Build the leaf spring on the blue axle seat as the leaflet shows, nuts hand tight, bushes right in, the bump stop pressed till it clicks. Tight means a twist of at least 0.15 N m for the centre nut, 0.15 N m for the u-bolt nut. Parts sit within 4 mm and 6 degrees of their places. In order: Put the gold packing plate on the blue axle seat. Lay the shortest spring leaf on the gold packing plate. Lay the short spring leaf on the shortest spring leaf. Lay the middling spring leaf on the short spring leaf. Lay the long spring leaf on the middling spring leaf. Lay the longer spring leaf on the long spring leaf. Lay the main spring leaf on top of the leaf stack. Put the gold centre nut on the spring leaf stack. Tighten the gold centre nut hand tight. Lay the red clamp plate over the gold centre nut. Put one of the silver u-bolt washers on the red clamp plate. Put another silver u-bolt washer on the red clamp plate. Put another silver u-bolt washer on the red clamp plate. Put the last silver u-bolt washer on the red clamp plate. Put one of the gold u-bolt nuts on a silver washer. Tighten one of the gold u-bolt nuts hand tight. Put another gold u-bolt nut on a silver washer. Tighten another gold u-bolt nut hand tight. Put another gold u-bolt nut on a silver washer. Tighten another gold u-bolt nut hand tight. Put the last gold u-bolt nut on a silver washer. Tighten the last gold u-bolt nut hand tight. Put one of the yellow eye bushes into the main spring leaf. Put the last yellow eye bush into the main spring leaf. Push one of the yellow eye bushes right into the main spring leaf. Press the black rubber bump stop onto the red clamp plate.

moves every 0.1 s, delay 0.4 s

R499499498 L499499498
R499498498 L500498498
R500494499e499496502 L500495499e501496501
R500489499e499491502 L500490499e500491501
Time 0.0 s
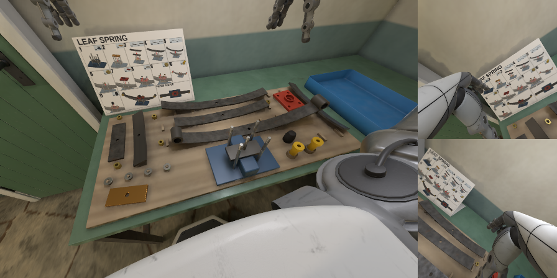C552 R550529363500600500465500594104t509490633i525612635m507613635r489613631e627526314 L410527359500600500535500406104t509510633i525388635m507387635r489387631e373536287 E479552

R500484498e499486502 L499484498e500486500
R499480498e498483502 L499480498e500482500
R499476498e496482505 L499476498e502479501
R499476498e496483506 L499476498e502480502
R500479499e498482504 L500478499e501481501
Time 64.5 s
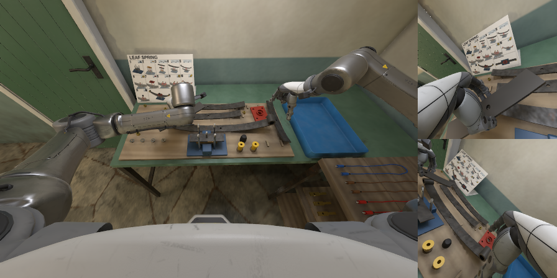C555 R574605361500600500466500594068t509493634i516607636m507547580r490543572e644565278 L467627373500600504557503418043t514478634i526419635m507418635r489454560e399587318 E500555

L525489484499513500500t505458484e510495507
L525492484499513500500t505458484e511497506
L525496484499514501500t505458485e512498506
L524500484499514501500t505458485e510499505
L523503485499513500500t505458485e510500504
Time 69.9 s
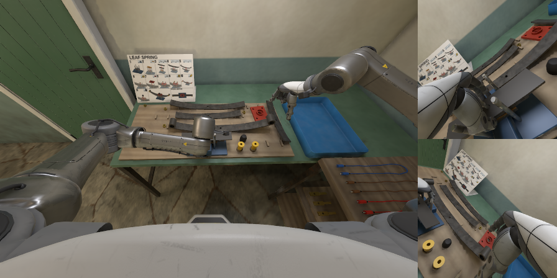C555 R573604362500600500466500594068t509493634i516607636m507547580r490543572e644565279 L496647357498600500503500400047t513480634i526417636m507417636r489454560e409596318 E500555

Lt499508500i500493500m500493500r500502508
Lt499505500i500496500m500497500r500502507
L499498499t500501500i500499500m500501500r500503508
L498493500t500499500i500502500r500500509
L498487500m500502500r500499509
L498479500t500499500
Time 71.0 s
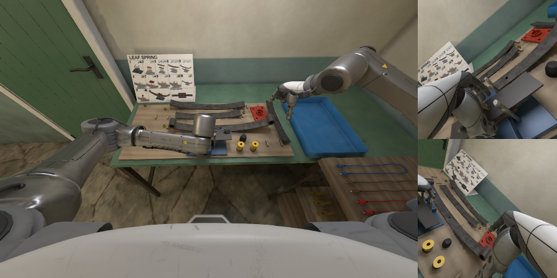C555 R573604362500600500466500594068t509493634i516607636m507547580r490543572e644565279 L497641356498600501503501400059t512487634i526411636m507412636r489457575e409593320 E500555

L500477499
L499483499
L499490499
hold
hold
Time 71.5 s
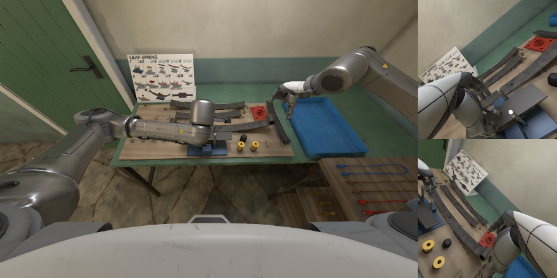C555 R573604362500600500466500594068t509493634i516607636m507547580r490543572e644565279 L496627356498600500504500400059t512487634i526411636m507412636r489457572e409587323 E500555

hold
hold
hold
hold
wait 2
L498499499
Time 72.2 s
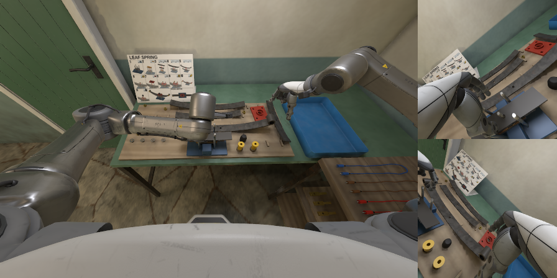C555 R573604362500600500466500594068t509493634i516607636m507547580r490543572e644565279 L496624356498600500504500400059t512487634i526411636m507412636r489457571e410586324 E500555

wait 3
Lt500501500i500499500m499502499
Lt499506501i498492501m498515493
Lt497514501i494484501m498532477
Lt497519499i494483499m500536458
Lt497516498i493486497m502524456
Lm501508475
Lm500503490
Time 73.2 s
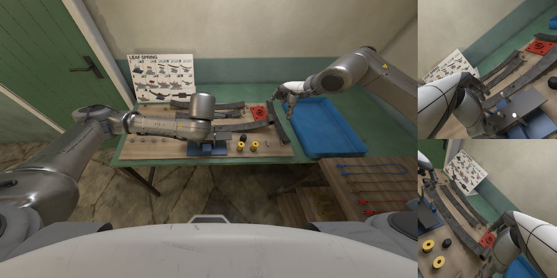C555 R573604362500600500466500594068t509493634i516607636m507547580r490543572e644565279 L496624356498600500504500400062t511494635i523402637m505430626r489457571e409586324 E500555

Lm500500495
hold
hold
Lm500500499
hold
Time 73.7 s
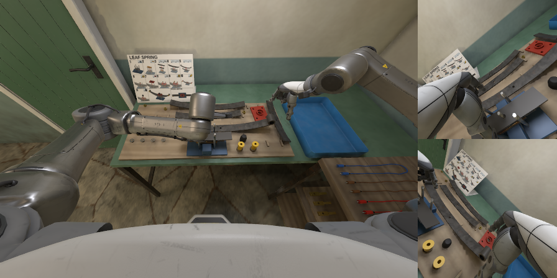C555 R573604362500600500466500594068t509493634i516607636m507547580r490543572e644565279 L496624356498600500504500400073t509510633i516388634m506454583r489457571e410586324 E500555

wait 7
R494500498499503500500t501503500i500500499 L496501503500502500500t501495500i500507501
R488501497499506500500t501506500i500497500 L494502507499504501500t501492501i500511501
R479503496498510501500t502508500i500494500 L490504512498507501500t502490501i500512501
R473504495497513501500t502509500i500495499 L488505516498509501500t502490500i500511500
R469505494497516501500t502510498i500499498 L485508521497511501500t502489499i500510496
R467505494496518500500t502510494i500500497 L483509524496513501500t502490496i500511493e482487497
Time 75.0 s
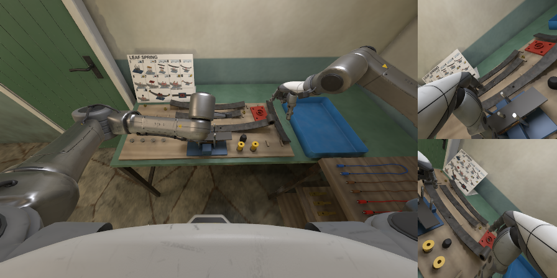C555 R572605361500600499469501595064t510495634i516605636m507547580r490543572e643566281 L495625358498600500502500400067t509507634i516393635m507453580r489457571e408585324 E500555

R466505493496518501500t502509493i500497499 L482509525496514501500t502491493i500504495e484486498
R465505493496518501500i499493496 L482508526497514501500t501496495i500503496e486487498
R466506493496518501500t501503497i500490493 L482509526497514501500t501497496i500500499
R466506493496518500500i500495495 L483509526496514501500t500493500i500509498m500500499r500500499
R466507493496518500500i500498497e465505533 L482510525496514501500t500500499i500501499m501500500r500499500
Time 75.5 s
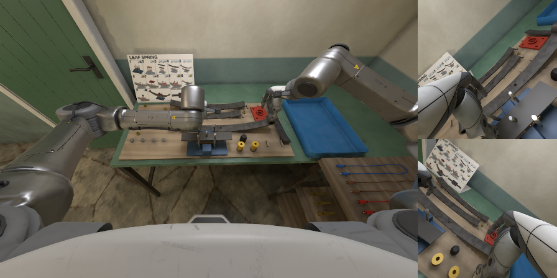C555 R558608359497600493496506600045t512511630i516598635m507547580r490543572e633572295 L489629368494600494483493402041t512490632i516412630m507453580r489457571e400579322 E500555

R465506493496518501500t500506500i500495501m500500499r500500499e466494533 L483509526497514501500t500496500i500504499m500500499
R466506493496518501500t500499500i500499499m500501500r499500500e467487532 L482509525497514501500t500491498i501508498m500500497r500499497
R467506493496518501500t500503501i501496499m500500499r500500499e466485530 L483509525497514502500t500501499i500497500m500500501r500501500
R467506493496518501500t500509500i501490498m500500497r500500497e464486528 L483509526496514502500r500501501
R467506493495518501500t500498500i500502499m500500501r500500501e463485526 L484509526496514501500m500500502
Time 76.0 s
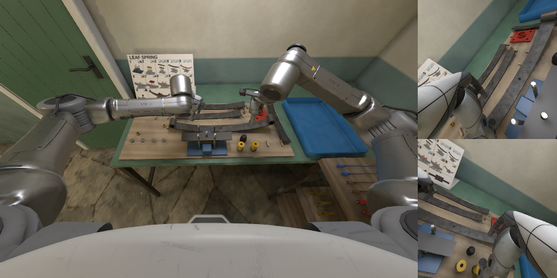C555 R540612355492599488528514595035t514516626i516588629m507547580r490543572e617575311 L480634381489599489459485410032t514484627i516417627m507453580r489456571e396574322 E500555

R467506493496518501500i499505499r500500501e464487523 L484508525497514501500
R467506493496517502500m500500502e463487520 L484509524497514502500
R467506492496517502500e463487518 L484509525497514502500
R468506493496518501500e463488516 L484509524497514502500
R470505494496517501500e465490513 L487510521498512502500
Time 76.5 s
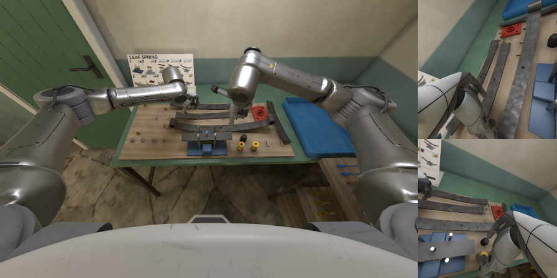C555 R523615352485598485557521579028t514520626i517582628m507547579r489543571e598567325 L471640395482597485438477425035t514485626i516414627m507453580r489457571e400569325 E500555

R473505494496515501500e469492510 L490513516498509502500
R479504494497511501500e477493507 L494514508499505501500
R486502495498508501500e484496504 L498512502
R493500497 L500507499501501501500
hold
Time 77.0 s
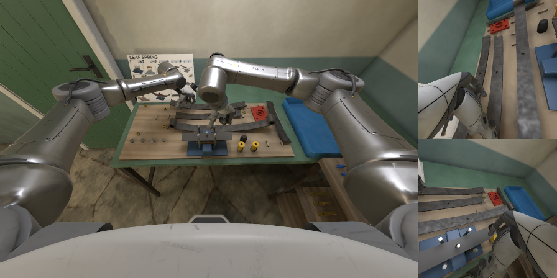C555 R506619349478596484578527556035t513515626i516587627m507547580r489543571e580561333 L464646408476596484423471444035t514485626i516413627m507453580r489457571e413570330 E500555

hold
hold
hold
hold
L501498498
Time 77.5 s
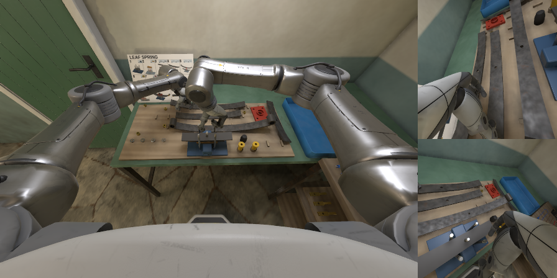C555 R500620348476596484583529547035t513515626i516587627m507547580r489543571e575560334 L462650410474595484421470447035t514485626i516413627m507453580r489457571e415572330 E500555

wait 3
B502498497
B508493486
B517486472
R505500501500501501500 L505500500 B526478458
B533471445
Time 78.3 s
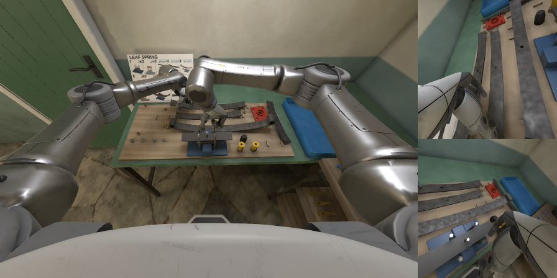C555 R500620348476596484583529548035t513515626i516587627m507547580r489543571e576560334 L463650410474595485421470446035t514485626i516413627m507453580r489457571e416572330 E500555

B538466435
B541463429
B543461427
B542461427
B540463431
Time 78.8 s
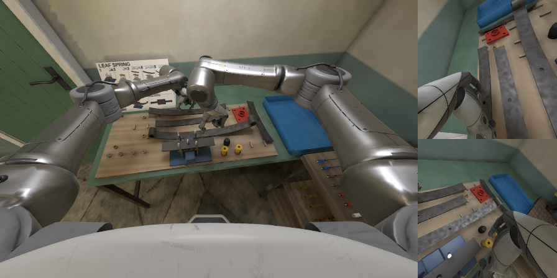C555 R501620348475596484583530547035t513515626i516587627m507547580r489543571e577560334 L463651410474595484421470447035t514485626i516413627m507453580r489457571e417572330 E500555

B536467438
B530473448
B523480461
B514488476
hold
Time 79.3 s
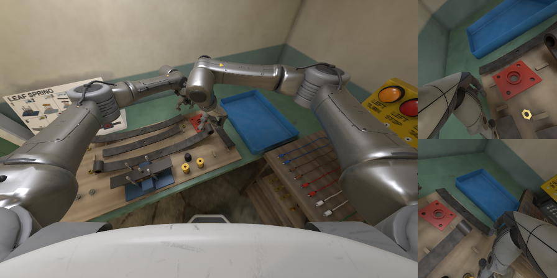C555 R500620347475595484583530547035t513515626i516587627m507547580r489543571e575560333 L462650409474595484421469447035t514485626i516413627m507453580r489457571e414572329 E500555

hold
hold
hold
hold
hold
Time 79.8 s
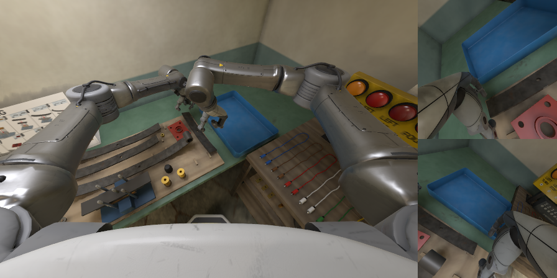C555 R500620347475595484583530547035t513515626i516587627m507547580r489543571e575560334 L462650409474595484421470446035t514485626i516413627m507453580r489457571e414571329 E500555

hold
hold
R499499498
hold
hold
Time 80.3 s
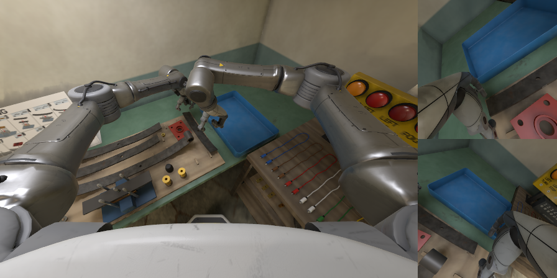C555 R500620348475595484583530547035t513515626i516587627m507547580r489543571e575560334 L462650409474595484421470446035t514485626i516413627m507453580r489457571e415572330 E500555

R502505499e500499500 L501501498
R502514499e499495501 L502503498
R502527499e499494501 L502505498
R502538499e498503500 L502508499
R503546500e498516498 L503510499
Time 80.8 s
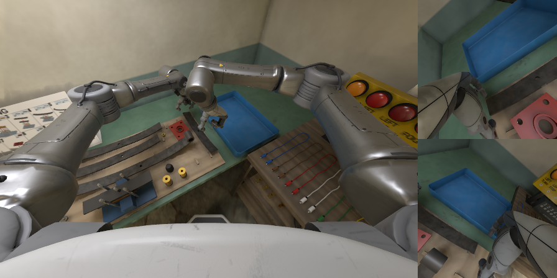C555 R500621348475596484583530547035t513515626i516587627m507547580r489543571e576560334 L463651409474595484421470446035t514485626i516413627m507453580r489457571e415572330 E500555

R504552499 L504513498
R504551499 L503511499500501500500
R503547499 L503510498
R503538499501500501500 L503508498
R502528498 L502506498
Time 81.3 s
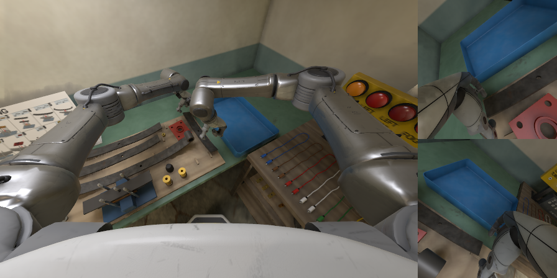C555 R502642348475596484583530547035t513515626i516587627m507547580r489543571e574565334 L464656410474595484421470446035t514485626i516413627m507453580r489457571e418575330 E500555

R502516499 L501503498
L501500498
hold
hold
R500499499
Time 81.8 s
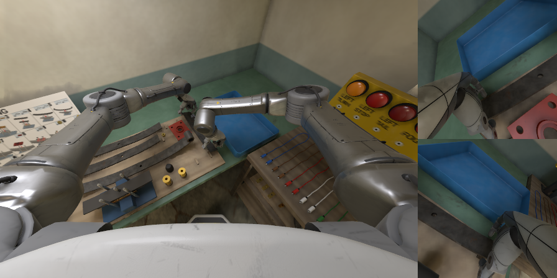C555 R503660348475595484583530547035t513515626i516587627m507547580r489543571e573575331 L465660410474595484421470447035t514485626i516413627m507453580r489457571e421578330 E500555

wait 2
R500504500 L500504499500500499500
R500508502500501500500 L500509499
R500511502 L500511499
R500510500 L500509499
R500506498 L500506498
Rt500502497i500498498 Lt501498497i500502498
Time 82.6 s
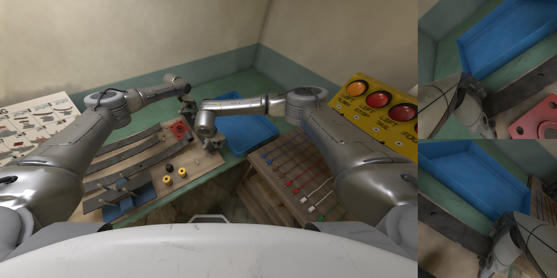C555 R503662349475595484583530547035t513515626i516587627m507547580r489543571e573576331 L465662410475596484420470447035t514485626i516413627m507453580r489457571e423579330 E500555

R500500499t501505496i500495496 Lt501495496i500504497
L499502497i500505497
R500500499i501496498 L499500498t500498499i500505498
Rt500502502i501496499 Lt499498502
Rt500514500i502485496m500500497r500500498 Lt500485500i502514496m500500497r500499498
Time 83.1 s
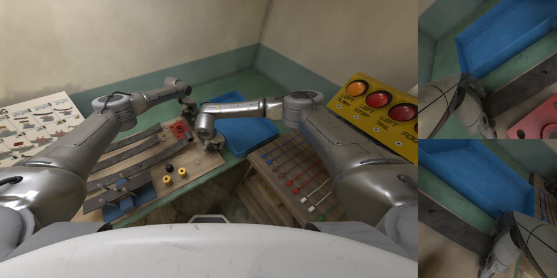C555 R502665349474595484583530546033t514516625i516585626m507547580r489543571e572578331 L465665410475596484420471447033t514483624i516415626m507453580r489457571e425581330 E500555

Rt502526496i504475491r500500497 Lt502473496i504524492r500500497
Rt502530492i504473489m500500496r500500497 Lt502470492i505527489m500500496r500500497
Rt502530491i505472488m500500497r500500497 Lt502470490i505528488m500500497r500500497
Rt503530489m500500497r500500497 L500497498t503471489m500500497r500500497
R501494499t502530489m500500497r500500497 L500492497t502471489m500500497r500500497
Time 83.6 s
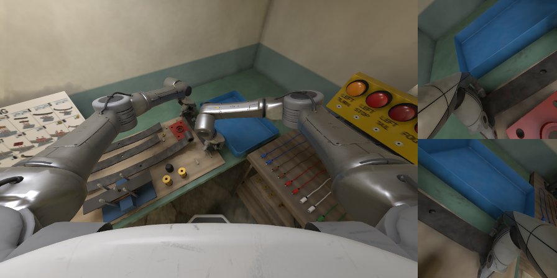C555 R502666349474595484583530546028t514519624i517580623m507547579r489543570e572578330 L465666410475596484420470447028t514480624i517420623m507453579r489456570e425581329 E500555

R501488499501499499500t502529490m500500497r500501497 L500486497t502472490m500500497r500500497
R503484499501498499500t502529491m500500497r500501497 L499483495501498499500t502472491m500500497r500499497
R504485498501497500500t502529491m500500497r500501497 L499484493501496499500t502472491m500500497r500499497
R506488498501496500500t502528491m500500497r500501497 L497486491501495499500t502472491m500500497
R507488499501495499500t502528491m500501497 L498485491502495499500t502472491m500499497r500499498
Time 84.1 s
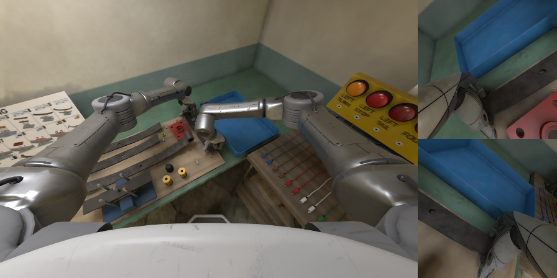C555 R503665348474595484583530546026t515521623i517580623m507547573r489543565e572577330 L464665410475595484420470447026t515479623i517419623m507453574r489456565e423580329 E500555

R508488499501494499500t502529491r500501499 L497486490502495499500t502472491e482493497
R509489499502494499500t502529491r500502499 L497487489502494499500t502472491m500499498r500499499e483493497
R510491499502494499500t502529491 L497487487501493499500t502472491r500499499e483495495
R510491499502493499500t502528491 L497487486502493499500t502472491e482497494
R510489499502492499500t502529491 L497487486502492499500t502472491e482497493
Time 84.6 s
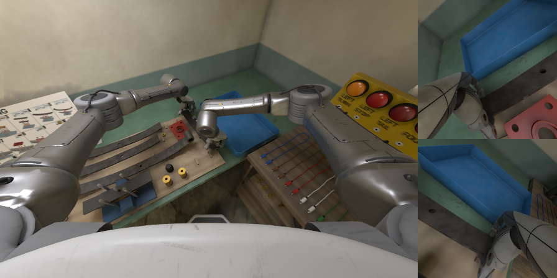C555 R505659348477596485580528553027t515521623i517580623m507548569r489545561e576572331 L463658407477596485424473441026t515479623i517420623m507452569r489455561e411576327 E500555

R511488500502492498500t502529491 L496488486502492498500t502472491e483497494
R511488501502492498500t502529491 L496487485502492498500t502472491
R511488501503492499500t502528491 L496486483502491499500t502472491
R512488500503491499500t502529491 L497485482502491499500t502472491
R512487500503490498500t502529491 L497485481503491498500t501472491
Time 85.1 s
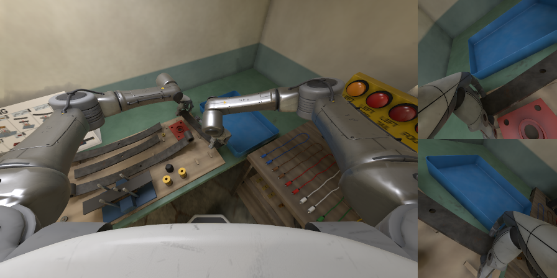C555 R510655348480597485573524564027t515521623i517580623m507548568r489547560e581567331 L461653401481597486432476431027t515479623i517420623m507452567r489454560e400574323 E500555

R512486501503490498500t502529491 L497485481503490498500t501472491
R511485502503490498500t502529491 L497486480502489499500t501472491
R512485502503490498500t502529491 L498485479502489499500t501472491
R512485502503489499500t502529491 L498485478503490498500t501472491
R511484503503489499500t502529491 L498484478503489498500t501472491
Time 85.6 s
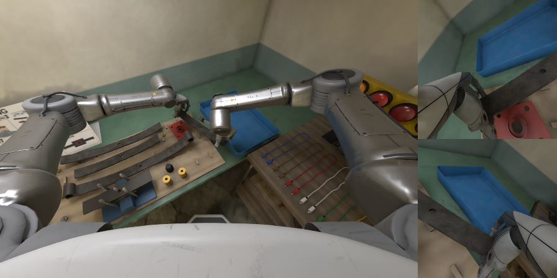C555 R517649349486598487562519576027t515521623i517580623m507548568r489547560e587560331 L459646393486598488443482420027t515479623i517420623m507452567r489454560e388573317 E500555

R511484503503489498500t502529491 L499485477503489499500t501472491
R510484503503490498500t502529491 L500485477503489499500t501472491
R510484503503490498500t502529491 L500486477502489498500t501472491
R509484503503489498500t502529491 L500485477502489498500t501472491e493501493
R509483503503489498500t502529491 L502485476503489499500t501472491e495501495
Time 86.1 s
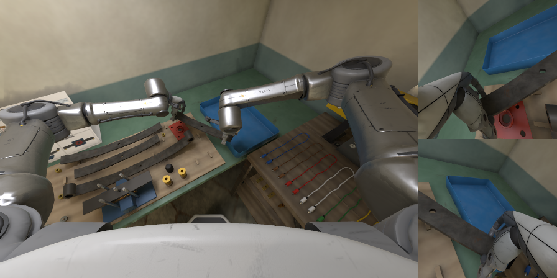C555 R523643352490599491546513588027t515521623i517580623m507548568r489547560e595551329 L458639383492599491460488409027t515479623i517420623m507452567r489454560e380574310 E500555

R509483503503489499500t502529491 L502485476503489499500t501472491e497502496
R508483503503489499500t502529491 L502486476502489499500t501472491e498504496
R507483504503489498500t502529491i505472489 L503487477502489499500t501472491e498504497
R507483504503490498500t502529491 L503487477503489499500t501472491e501505499
R506484503503490499500t502529491 L504488477502490499500t501472491e502506500
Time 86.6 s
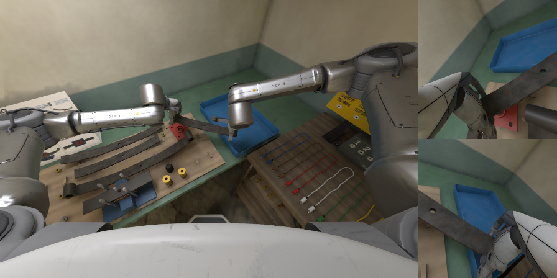C555 R528635354496600495528506596027t515521623i517580623m507548568r489547560e601543326 L458633371496600496479495402027t515479623i517420623m507452567r489454560e375576305 E500555

R505484503503491499500t502529491 L504488478502491499500t501472491e504506501
R504486502502492499500t502529491 L504490482502492499500t501472491e505505502
R503489501502494499500t502529491 L503492487501494500500t501472491e505504503
Rt502529491 L502495492500497500500t501472491e504502503
Rt502529491 Lt501472491e502500502
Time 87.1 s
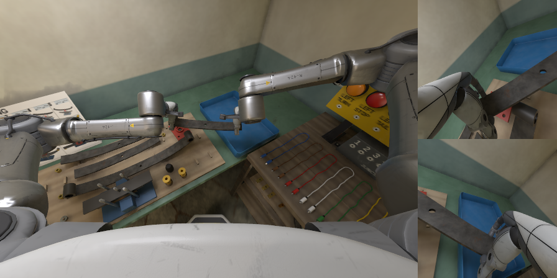C555 R531627357499600500509501600027t515521623i517580623m507548568r489547560e607536322 L459627360500600500498500400027t515479623i517420623m507452567r489454560e374579303 E500555

R500498499t502528491 Lt501472491
Rt502529491 Lt501472491
Rt502529491 Lt501472491
Rt502529491 Lt501472491
Rt502529491 L501498498t501472491
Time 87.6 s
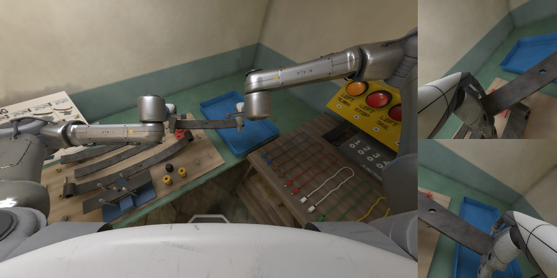C555 R532625358500600502502498600027t515521623i517580623m507548568r489547560e609534321 L460624356501600502506502400027t515479623i517420623m507452567r489454560e375580304 E500555

Rt502529491 Lt501472491
Rt502529491 Lt501472491
Rt502529491 Lt501472491
Rt502529491 Lt501472491
Rt502529491 Lt501472491
Rt502529491 Lt501472491 B498502503
Rt502529491 Lt501472491 B491507514
Rt502529491 L499498498t501472491i505528489 B482513529
Rt502529491 Lt501472491 B472520543
Rt502529491 Lt501472491 B464526556
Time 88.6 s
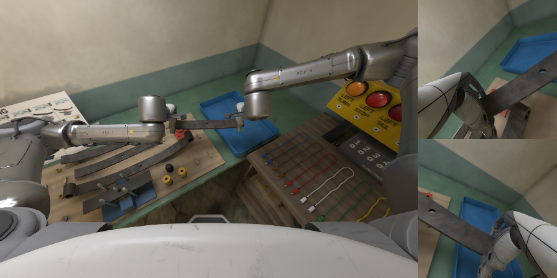C555 R532625358500600502502498600027t515521623i517580623m507548568r489547560e608534321 L460625356501600501506501400027t515479623i517420623m507452567r489454560e375580304 E500555

Rt502528491 Lt501472491 B457530565
Rt502528491 Lt501472491 B453533572
Rt502529491 Lt501472491 B451534574
Rt502529491 Lt501472491 B452533573
R502498499t502528491 Lt501472491 B455531569
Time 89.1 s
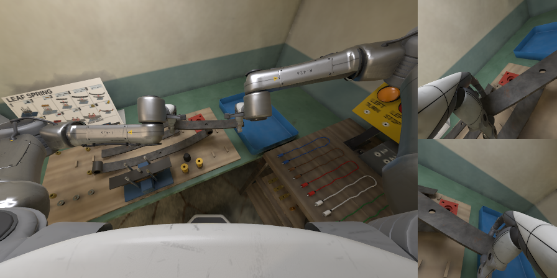C555 R532625357500600502501498600027t515521623i517580623m507548568r489547560e608534320 L460625355501600501506501400027t515479623i517419623m507452567r489454560e375580303 E500555

Rt502528491 Lt501472491 B461527561
Rt502529491 Lt501472491 B468523550
Rt503529491 L504498500500500501500t500472491 B477517537
Rt503528491 Lt500472491i505529489 B487510521
Rt503528491 L504498501t500472491
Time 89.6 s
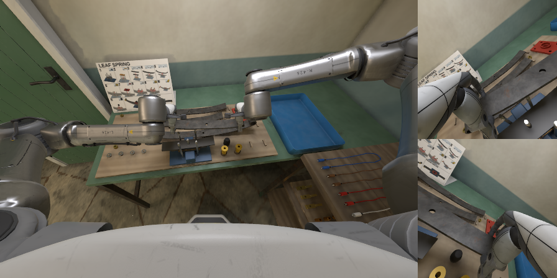C555 R533624358501600502502498600027t515521623i517580623m507548568r489547560e610534322 L461625356501600502506502400027t515479623i517419623m507452567r489454560e376580304 E500555

Rt503528491 Lt500472491
Rt503528491 Lt500472490i505529488
Rt503528491 Lt500472491
Rt503528491 Lt500472491
Rt503528491 Lt500472491
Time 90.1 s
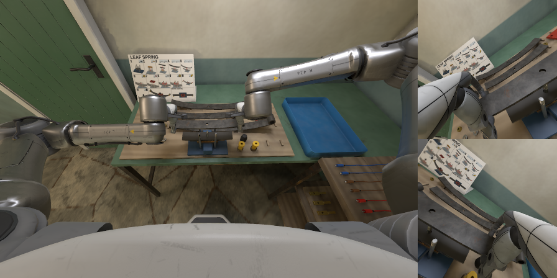C555 R533625358500600501502499600027t515521623i517580623m507548568r489547560e609534321 L461625356501600502506502400027t515479623i517419624m507452567r489454560e376580305 E500555

Rt503528491 Lt500472490
Rt503528491 Lt500472490
Rt503528491 Lt500472490
Rt503528491 Lt500472491
Rt503528491 Lt500472491
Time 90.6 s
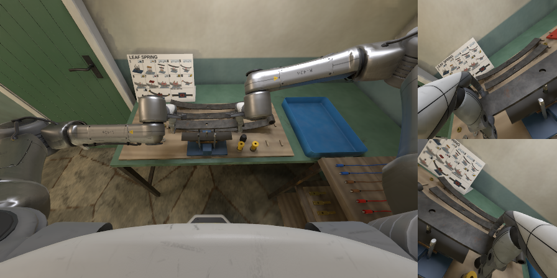C555 R532624358500600502502498600027t515521623i517580623m507548568r489547560e609534321 L460625356501600502506502400027t515479623i516420624m507452567r489454560e376580304 E500555

R499500498t503528491 L499500498t500472491
R499504498t503528491 L499504498t500472491
R499507498t503528491 L499507498t500472491
R500506498t503528491 L500506498t500472491
R500503498t503528491 L500503497t500472491
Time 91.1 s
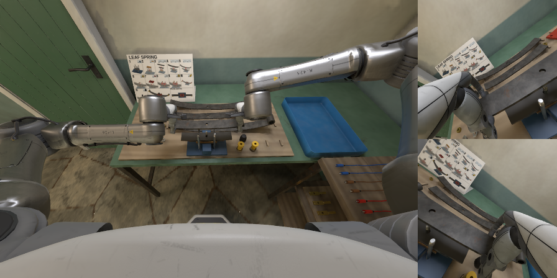C555 R532625358500600502502498600027t515521623i517580623m507548568r489547560e609534321 L460625356501600502506502400027t515479622i516419624m507452567r489454560e375580304 E500555

Rt503528491 Lt500472491
Rt503528491 L500498498t500472491
Rt503528491 Lt500472491
Rt503528491 Lt500472491
Rt503528491 Lt500472491
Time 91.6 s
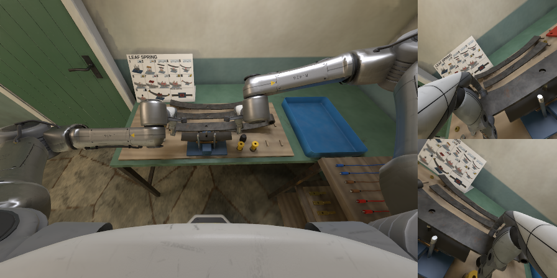C555 R532628358500600502502498600027t515521623i517580623m507548568r489547560e608536322 L460628355501600502506502400027t515479622i517420624m507452567r489454560e375582303 E500555

Rt503528491 Lt500472491
Rt503528491 Lt500472491
R500498498t503528491 Lt500472491
R500499498t503528491 L500498499t500472491
R500500497501501501500t503528491 L501499499501501501500t500472491
R500502497t503528491 L501501499t500472491
R501503498501501500500t503528491 L501503499t500472491
R500503498t503528491 L500503499t500472491
R500503499t503528491 L500503498t499472491
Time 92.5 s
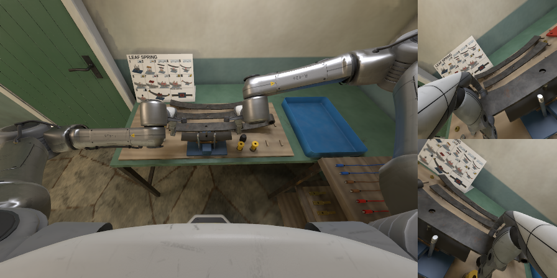C555 R532629357500600502502498600027t515521623i517580623m507548568r489547560e608537322 L460629355500600502505502400027t515479622i517420624m507452567r489454560e375582303 E500555

R500504499t503528491 L500503498t499472491
R500504498t503528491 L501504498t499472491
R500504498t503528491 L501504499t499472491
R501503499t503528491 L500503499t499472491
R500503499t503528491 L500503499t499472491
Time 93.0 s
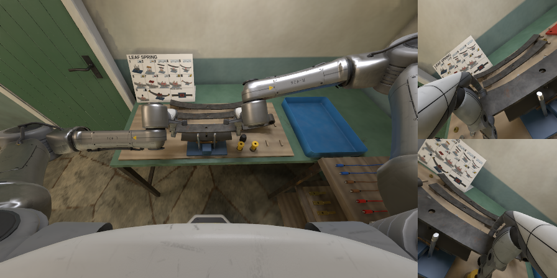C555 R532632357500600503502497600027t515521622i517580623m507548568r489547560e608539322 L460632355500600502505503400027t515479622i517420624m507452567r489454560e376584302 E500555

R500503499t503528491 L500504498t499472491
R500503498t503528491 L500504498t499472491
R500503498t503528491 L500503498t499472491
R500504498t503528491 L500503499t499472491
R500504499t503528491 L501503499t499472491
